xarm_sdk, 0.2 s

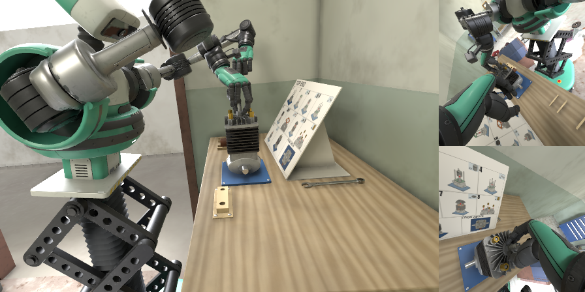R 421 101 213, 0 1 -100, 66 -75 0, 12, tips 10 33 123, 24 58 124, 7 64 125, -10 40 62, -21 39 56. L 442 346 281, 0 0 -100, 34 94 0, 20, tips 15 -30 124, 24 -65 126, 7 -64 125, -10 -40 66, -21 -39 59. Base. Camera 373 -680 347, -4 95 -30, 100 1 -9
right.set_servo_cartesian([420.6, 100.5, 212.6, -179.7, -0.5, 41.0])
right.set_gripper_position(111)
right.move_thumb(9.6, 33.3, 122.8)
right.move_index(23.6, 57.7, 123.9)
right.move_middle(7.5, 63.8, 125.3)
right.move_ring(-9.9, 39.9, 62.3)
right.move_little(-21.0, 39.4, 56.1)
left.set_servo_cartesian([442.4, 345.9, 281.4, -179.9, 0.0, 160.4])
left.set_gripper_position(177)
left.move_thumb(15.3, -29.6, 124.4)
left.move_index(23.6, -64.7, 125.8)
left.move_middle(6.6, -64.3, 125.4)
left.move_ring(-9.6, -40.0, 66.0)
left.move_little(-21.4, -39.2, 59.4)
base.move(0.0, 0.0, 0.0)

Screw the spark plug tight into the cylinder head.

right.set_servo_cartesian([418.7, 99.0, 212.3, -180.1, -0.1, 25.0])
right.set_gripper_position(0)
right.move_thumb(20.6, 62.3, 110.8)
right.move_index(21.6, 46.7, 119.9)
right.move_middle(5.5, 43.9, 116.3)
right.move_ring(-9.9, 39.9, 59.3)
right.move_little(-20.4, 40.4, 54.9)
left.set_servo_cartesian([441.7, 345.1, 281.9, -179.9, 0.0, 160.4])
left.move_thumb(15.1, -29.5, 124.9)
left.move_index(24.2, -64.9, 125.7)
left.move_middle(6.6, -64.4, 125.3)
left.move_ring(-9.6, -40.0, 66.1)
left.move_little(-21.0, -39.3, 58.6)
base.move(-0.1, -0.1, 0.0)
